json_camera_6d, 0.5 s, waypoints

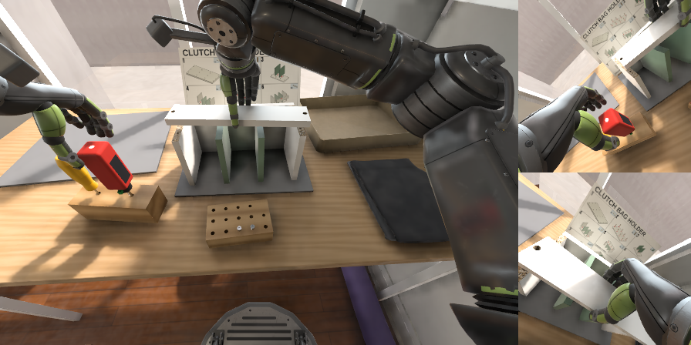R -53 -143 446, 0 68 73, -4 -73 68, 60, tips 16 3 124, 21 77 126, 4 77 125, -13 76 122, -27 88 110. L -308 -50 352, -3 66 75, -3 75 -67, 70, tips 15 -4 125, 21 -89 126, 4 -89 125, -12 -90 122, -28 -92 108. Base. Head 0 47. Camera 454, 0 -68 -73
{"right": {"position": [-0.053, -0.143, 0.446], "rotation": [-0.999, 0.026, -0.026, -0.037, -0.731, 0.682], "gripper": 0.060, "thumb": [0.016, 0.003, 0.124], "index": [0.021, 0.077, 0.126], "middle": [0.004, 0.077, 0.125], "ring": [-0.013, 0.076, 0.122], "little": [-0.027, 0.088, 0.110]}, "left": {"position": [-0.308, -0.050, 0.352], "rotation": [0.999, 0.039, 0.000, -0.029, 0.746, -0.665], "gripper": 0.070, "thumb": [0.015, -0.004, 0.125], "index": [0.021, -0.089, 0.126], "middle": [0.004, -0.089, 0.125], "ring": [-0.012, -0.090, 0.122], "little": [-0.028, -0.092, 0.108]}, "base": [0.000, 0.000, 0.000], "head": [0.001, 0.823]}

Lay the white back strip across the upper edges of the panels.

{"right": {"position": [-0.054, -0.144, 0.446], "rotation": [-0.999, 0.027, -0.025, -0.037, -0.731, 0.682], "gripper": 0.045, "thumb": [0.016, 0.044, 0.119], "index": [0.020, 0.055, 0.120], "middle": [0.005, 0.066, 0.123], "ring": [-0.012, 0.071, 0.121], "little": [-0.028, 0.087, 0.110]}, "left": {"position": [-0.306, -0.007, 0.397], "rotation": [0.999, 0.038, -0.003, -0.030, 0.746, -0.665], "gripper": 0.070, "thumb": [0.015, -0.004, 0.125], "index": [0.021, -0.089, 0.126], "middle": [0.004, -0.089, 0.125], "ring": [-0.012, -0.090, 0.122], "little": [-0.028, -0.091, 0.109]}, "base": [0.000, 0.000, 0.000], "head": [-0.001, 0.822]}
